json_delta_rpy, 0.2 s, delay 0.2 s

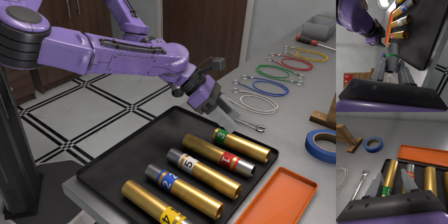R 609 -495 103, 65 -42 -63, -49 -87 7, 50. L 512 -286 128, 43 -82 -37, -26 28 -92, 35. Camera 322 -1074 553, 17 81 -56, 98 -21 0

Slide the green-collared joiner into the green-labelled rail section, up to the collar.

{"right": {"position": {"x": 10.3, "y": -4.1, "z": -7.4}, "rotation": {"roll": 1.9, "pitch": 0.9, "yaw": -5.9}}, "left": {"grip": 0.26}}
